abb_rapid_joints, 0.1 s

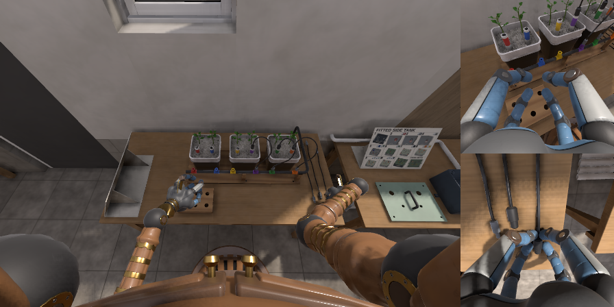R joints -1 16 62 66 -13 -72 81, 466 -592 7, 5 -1 -100, -73 -68 -3, 21, tips 0 -12 180, 16 4 180, 0 28 179, -28 0 179. L joints -19 -36 12 121 32 -34 105, 482 168 247, 74 -35 -57, 6 -81 59, 36, tips 0 28 179, 28 0 179, 0 -27 179, -28 0 179. Torso joints 618. Base. Head 0 57. Camera 102 0 1117, 54 0 -84, 0 -100 0
T_ROB_R: MoveAbsJ [-0.9,16.4,62.1,65.9,-12.8,-72.4,80.5], vmax, fine, tool0;
T_ROB_R: g_MoveTo 20.7;
T_ROB_R: Set_thumb [0.0,-12.0,180.1];
T_ROB_R: Set_index [15.7,3.6,180.1];
T_ROB_R: Set_middle [0.2,28.4,178.8];
T_ROB_R: Set_ring [-27.7,0.2,178.6];
T_ROB_L: MoveAbsJ [-19.1,-35.9,12.2,121.3,32.0,-34.4,104.8], vmax, fine, tool0;
T_ROB_L: g_MoveTo 35.9;
T_ROB_L: Set_thumb [0.0,28.0,179.1];
T_ROB_L: Set_index [27.5,-0.1,178.7];
T_ROB_L: Set_middle [-0.4,-27.4,178.8];
T_ROB_L: Set_ring [-27.5,-0.1,178.9];
Set_torso [617.9];
Set_base [0.0,0.0,0.0];
Set_head [0.0,57.2];

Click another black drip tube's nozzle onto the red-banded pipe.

T_ROB_R: MoveAbsJ [-0.5,16.5,62.2,65.3,-13.0,-72.1,80.4], vmax, fine, tool0;
T_ROB_R: g_MoveTo 3.0;
T_ROB_R: Set_thumb [0.0,-2.0,174.1];
T_ROB_R: Set_index [-1.3,-0.4,172.1];
T_ROB_R: Set_middle [0.2,15.4,173.8];
T_ROB_R: Set_ring [-14.8,0.2,173.6];
T_ROB_L: MoveAbsJ [-19.0,-35.9,12.2,121.4,32.0,-34.5,104.9], vmax, fine, tool0;
T_ROB_L: g_MoveTo 36.1;
T_ROB_L: Set_thumb [0.0,28.1,179.2];
T_ROB_L: Set_index [27.4,-0.1,178.7];
T_ROB_L: Set_middle [-0.4,-27.8,178.9];
T_ROB_L: Set_ring [-28.1,-0.1,179.1];
Set_base [-0.1,0.2,0.0];
